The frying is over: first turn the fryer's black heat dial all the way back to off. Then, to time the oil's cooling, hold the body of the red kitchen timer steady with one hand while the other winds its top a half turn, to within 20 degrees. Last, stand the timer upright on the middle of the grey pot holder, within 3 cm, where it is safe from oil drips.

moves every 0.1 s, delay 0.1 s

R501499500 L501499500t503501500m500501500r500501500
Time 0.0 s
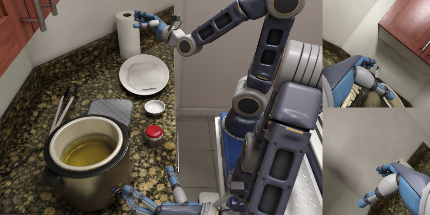C542 R476613493402483497497499600081t513490603i518589604m503590605r489590602e584576449 L493625332443492582581512557081t513510603i518411604m503411605r489410602e566579361

Lt520502498m500514500r500510501
Lt520502498m500519501r500519503
Lt519501498m499515502r498519502
Lt515500497m500518498r498519500
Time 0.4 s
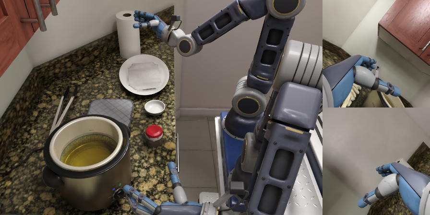C542 R476612493402483497497499600081t513490603i518589604m503590605r489590602e584576449 L493625332443492582581512557081t532512602i518411604m503427606r489426605e566579361

Lt515499496m500518496r499518498
Lt517499495m501517496r501518497
Lm501516494r502517495
Lm501515492r502516494
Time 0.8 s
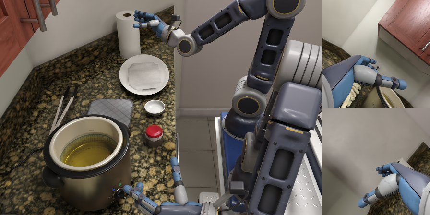C542 R476612493402483497497499600081t513490603i518589604m503590605r489590602e584576449 L493625332443492582581512557069t552511596i518411604m504449601r489450600e566579361

Lm500515491r502515492
Lm500513490r502514491
Lm500512489r502513490
Lm501511488r502512489
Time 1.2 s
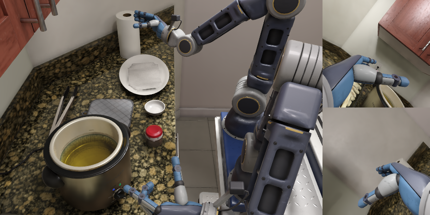C542 R476612493402483497497499600081t513490603i518589604m503590605r489590602e584576449 L493625332443492582581512557061t553511596i518411604m504464590r491466591e566579361

Lm500510488r502511488
Lm500508487r501510488
Lm500506488r501508487
L503499500m500503490r500505490
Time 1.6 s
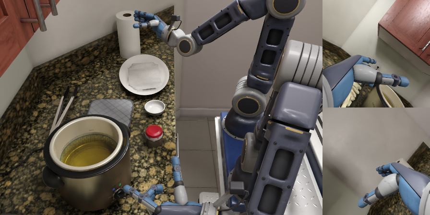C542 R476612493402483497497499600081t513490603i518589604m503590605r489590602e584576449 L493625332443492582581512557056t553511596i518411604m504475574r493479576e566579361

Lm500501492r500502492
Lm500499494r500500494
Lm500498495r500499495
Lm500498495r500499495
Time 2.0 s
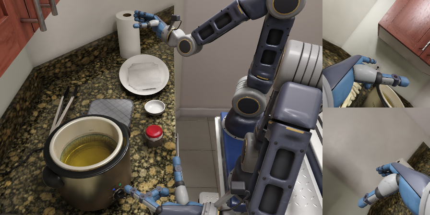C542 R476612493402483497497499600081t513490603i518589604m503590605r489590602e584576449 L494625332443492582581512557056t553511596i518411604m504475564r493480565e566579361

L501499501m500497496r500498495
L499502502503500497500m500497496r500498495
L497506504505500493500m500497496r500498495
L496511506508499489500m500497496r500498495
L495515508510499486500m500497496r500497496
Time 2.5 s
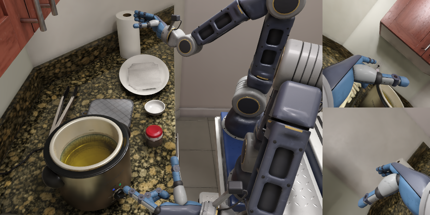C542 R476612493402483497497499600081t513490603i518589604m503590605r489590602e584576449 L492627334442491581581500558058t553511596i518411604m504471558r493477559e566578363

L495517509511499485500m500497496r499497496
L495518509511499484500m500496496r499497496
L496517509511499484500r499497496
L496516509511499485500r500497496
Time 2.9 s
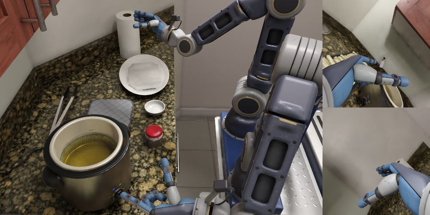C542 R476612493402483497497499600081t513490603i518589604m503590605r489590602e584576449 L490635338439491579577472557060t553511596i518411604m504466554r492473554e566577366

L496514510511498485500r500496497
L496513510511498485500r500496497
L497513510512498485500
L498513510512498485500
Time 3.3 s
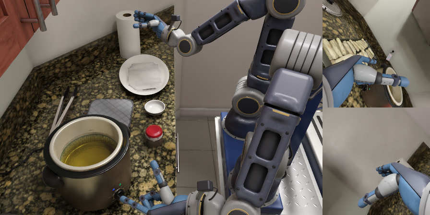C542 R476612493402483497497499600081t513490603i518589604m503590605r489590602e584576449 L488641341435492576568449552060t553511596i518411604m504466553r492469550e567577370

L498512511511498485500
L498512512511498485500
L498513512511498485500
L499514512511498485500
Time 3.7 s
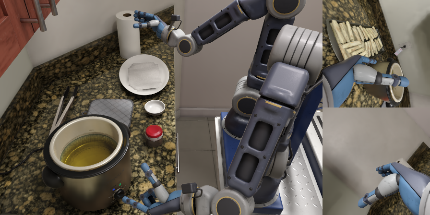C542 R476612493402483497497499600081t513490603i518589604m503590605r489590602e584576449 L486647346431494572552427543060t553511596i518411604m504466553r492468549e567576373

L499516512511497485500
L499519513510497485500
L499522514510497485500
L498524514510497485500
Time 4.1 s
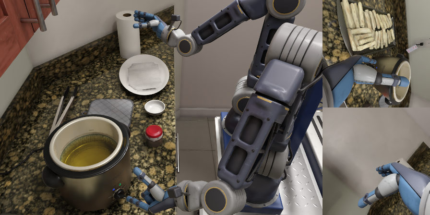C542 R476612493402483497497499600081t513490603i518589604m503590605r489590602e584576449 L485656352427499568530409530060t553511596i518411604m504466553r492468549e566576373

L497527515510498484500
L497528515510498484500
L496525515508498486500
L495521513506498489500
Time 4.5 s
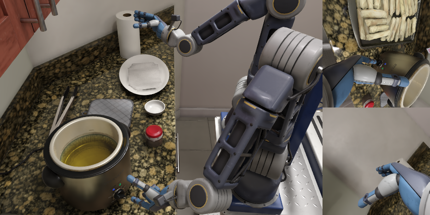C542 R476612493402483497497499600081t513490603i518589604m503590605r489590602e584576449 L483667358425505566509402518060t553511596i518411604m504466553r492468549e561578367

L494514511504499493500
L494507509503499496500
hold
L500500501500500499500
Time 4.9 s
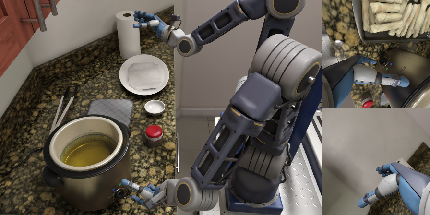C542 R476612493402483497497499600081t513490603i518589604m503590605r489590602e584576449 L480673362425508565500401512060t553511596i518411604m504466553r492468549e558579365

hold
hold
hold
R502497498504500499500 L497501503
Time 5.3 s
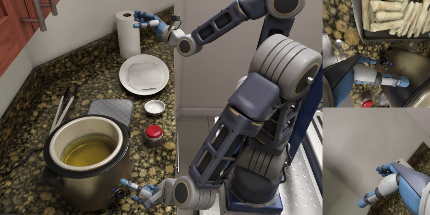C542 R476612493402483497497499600081t513490603i518589604m503590605r489590602e584576449 L480673362425509566499401512060t553511596i518411604m504466553r492468549e558579365

R502495496508499497500 L493503506500501500500
R502493493512499495500 L492503506
R502491491515499493500 L493502506500501500500
R503491489517498492500 L493501506
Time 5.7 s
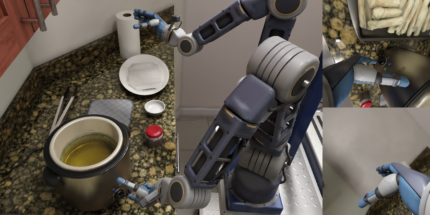C542 R476610490401491493495482598081t513490603i518589604m503590605r489590602e587576447 L477674364426509566499401512060t553511596i518411604m504466553r492468549e555580363

R503492489517498492500 L491499505
R503492488516497491500 L491497504
R503493487516497491500 L493497502
R504494487516497491500 L494498498
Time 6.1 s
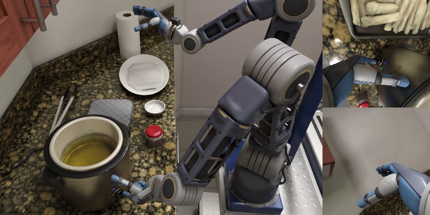C542 R477608485401505489488462592081t513490603i518589604m503590605r489590602e592577445 L473674366426509567499401512060t553511596i518411604m504466553r492468549e554580363

R503495486516497490500 L495499495e499502492
R504495486515496490500 L496500494
R504496485515496490500 L496502494
R505497485515496490500 L496503495
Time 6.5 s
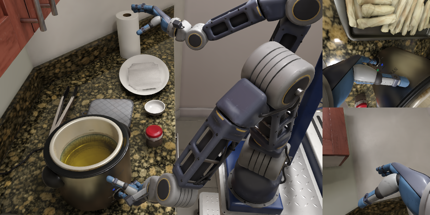C542 R478607479403522487477444580081t513490603i518589604m503590605r489590602e599578442 L471674364426509567499401512060t553511596i517412605m504466553r492468549e553581360

R505499484514495489500 L497505495
R505500484514494488500 L498507497
R505500483514494488500 L499507498
R506501483513494489500 L501507500
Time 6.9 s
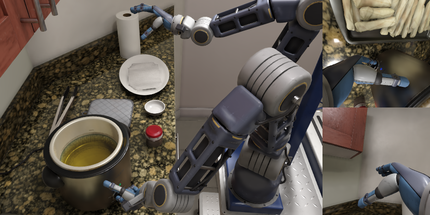C542 R480607471411543487459433561081t513490603i518589604m503590605r489590602e606580439 L469677362426509567499401512059t553511596i517414605m504466553r492468549e550583356

R506504483512494488500 L502508501
R506505482512493488500 L504507503
R506506482512492488500 L505506504
R507508482511491488500 L505505505
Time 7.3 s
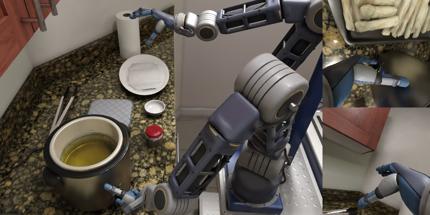C542 R482611463421560488441432544081t513490603i518589604m503590605r489590602e612582441 L470680363426509567499401513059t553511596i519413605m504466553r492468549e549584354

R507510482510490487500 L506503506
R507511482510490488500 L507501507
R507513483509489488500 L507499507
R508515483508488488500 L507497507
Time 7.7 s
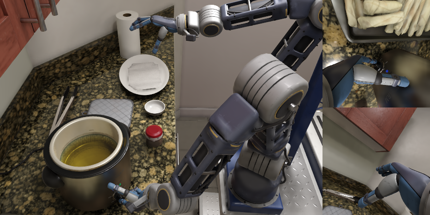C542 R485615456433574488426438526081t513490603i518589604m503590605r489590602e615583453 L471682365426509566499401513060t553511596i519411604m504466553r492468549e550583355

R508516483508487488500 L507495507
R507517484507487489500 L505493506
R507519484506486490500 L504492505
R507521485506485491500 L503491503
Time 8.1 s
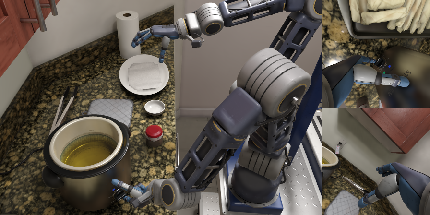C542 R488623449450585485414450504081t513490603i518589604m503590605r489590602e613585471 L474680368426509567499401513062t553511596i519408603m504466553r492468549e552582359

R507521485505484491500 L502491501
R506521486504483491500 L500492499
R506522487504483492500 L498492497
R506523488504483493500 L498494497
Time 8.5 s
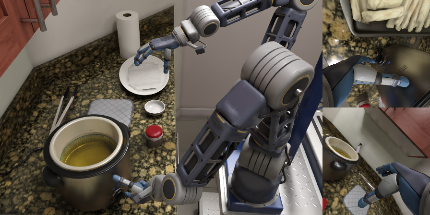C542 R492635443468593481410464476081t513490603i518589604m503590605r489590602e604588490 L474677368426509567499401512062t553511596i516407602m504466553r492468549e553581361

R505523488504483494500 L499497497500500501500
R504523489503482495500 L503501498
R504524490503482495500 L508504498
R504524490504482496500e465518532 L513504491
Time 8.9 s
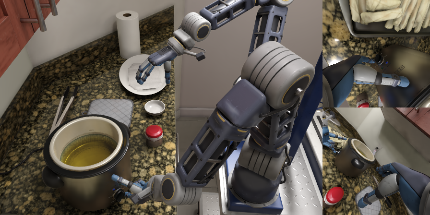C542 R494645438481596479417473451081t513490603i518589604m503590605r489590602e591594504 L475677367426509567499401512061t553511596i517409603m504466553r492468549e553581361

R503523491504482496500 L515502483
R502523491504482497500 L513496478
R502523492504482498500 L510492477
R502523492504482498500 L506493484
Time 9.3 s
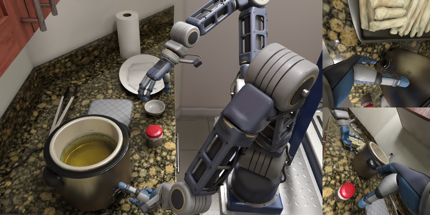C542 R494656434491598482433480429081t513490603i518589604m503590605r489590602e575602515 L480676359426509567499401512060t553511596i518411604m504466553r492468549e556581359

R501523492504482498500
R500524493505482499500
R500524493505482499500
R500524493506483499500
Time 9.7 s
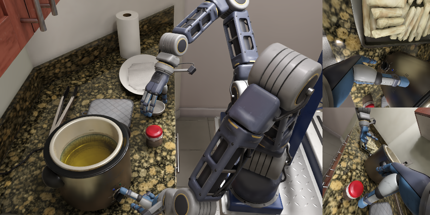C542 R494666432497599486452486414081t513490603i518589604m503590605r489590602e559611521 L480676357426509567499401512060t553511596i518411604m504466553r492468549e556581359

R499524493507483500500
R498523494507484500500
R499522495506486500500e471513497
R499518496505491500500e479509497
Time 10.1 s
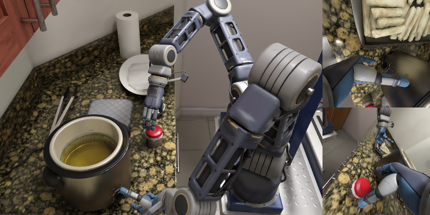C542 R494678429500600496477496403081t513490603i518589604m503590605r489590602e545617520 L480676357426509567499401512060t553511596i518411604m504466553r492468549e556580359

R500513498504495500500
R501507499
R501501500501499500500
R501499500
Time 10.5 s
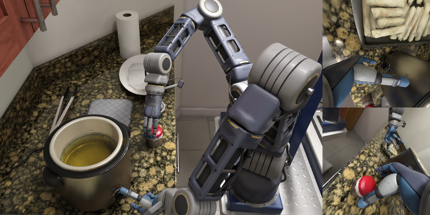C542 R493681428500600500482500402081t513490603i518589604m503590605r489590602e541618519 L480676357426509567499401512060t553511596i518411604m504466553r492468549e556580359

hold
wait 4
R502499500
hold
hold
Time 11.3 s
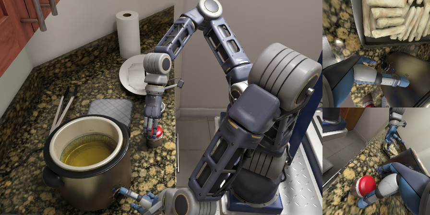C542 R494681428500600500482500402081t513490603i518589604m503590605r489590602e542618519 L480676357426509567499401512060t553511596i518411604m504466553r492468549e556580359

hold
R500508501t500511501i500489501m500488500r500488500 L505497507500504501500t471500507m500493532r499499529
R499518502i500488501 L510495516499509501500t465500508m499454552r498469552
R499519502t500513501i500487501m500488500r500489500 L514492525499513502500m500443547r498440548
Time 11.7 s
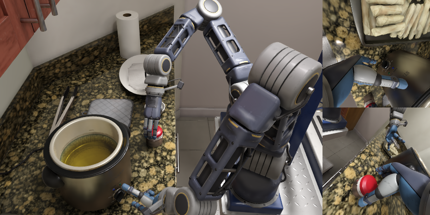C542 R493686429500600500482500402067t513499605i518578606m503579605r490579602e541619519 L483674362432509573501401513069t526511603i518411604m505449597r491460590e557580361

R500515501t500511500i500489500m500488500r500489500 L516489532499517503500t485500501m501451522
R501508500t500512500i500489500m500488500r500488500 L516489536499519503500t490499500m499478501r500470505
Rt500502500i500501500m500501500r500496500 L514489536499519504500m499493499r500488498
Rt501513500i500497500m500500499 L512489536499519505500
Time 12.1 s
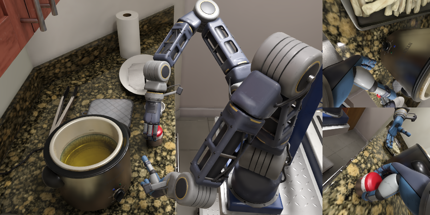C542 R493689429500600500482500402057t513503605i518572606m503574606r489569602e539620519 L489670376451507587509401513081t514510603i518411604m504413605r490414603e559578367

Rt501525498i499491500m500497499 L511490537499518506500
Rt502529496i499486499m500492499 L508491535500516506500m500499500
R501499500t501527496i499485499 L506492531500514506500
Rt501528495i500482498m501488499r500496500 L504494522500511505500
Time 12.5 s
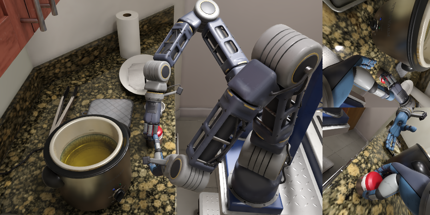C542 R493689429500600500482500402055t513507605i517574606m503576605r489572602e539620519 L493667391473505596521403511081t512510603i518411604m503411605r490410602e560577372

L503496514500507503500
Rr500495500 L502498507
L501499502501501501500
hold
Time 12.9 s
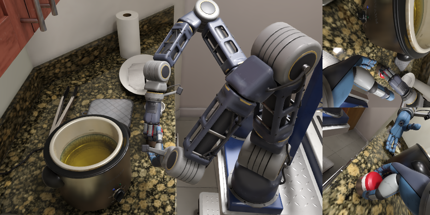C542 R493689429500600500482500402055t513507605i518573605m504575605r489570603e539620519 L494666395479504598524403509081t512510603i518411604m504411605r490410602e560577373

L501499499500500500500
hold
hold
hold
R501489503499499501500 L502498508500503502500
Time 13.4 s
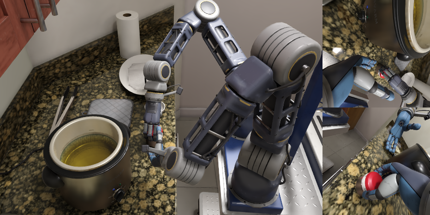C542 R493689429500600500482500402055t513506605i518573605m504575605r489570603e539620519 L494666395479504598524403509081t512510603i518411604m504411605r490410602e560577373

R500478508499498501500 L502497518500507504500
R497469519499496500500m500490499r501496499 L502495530501511507500
R494464529499494500500 L502495537501514510500
R494465536499492500500 L501496541501515512500
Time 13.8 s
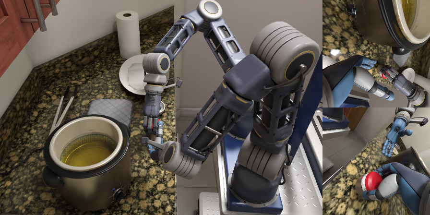C542 R492680435500600499486499401055t513506605i518573605m503575605r489570602e545624524 L494664405491502600532406505081t512510603i518411604m504411605r490410602e559577374

R494469540499492500500 L500497541501513513500
R493475544500492500500e512509509 L499498540501512514500
R492480545501492500500e511501505 L498499538502510515500e486504493
R493486543501492500500 L496500536502509516500e483505490
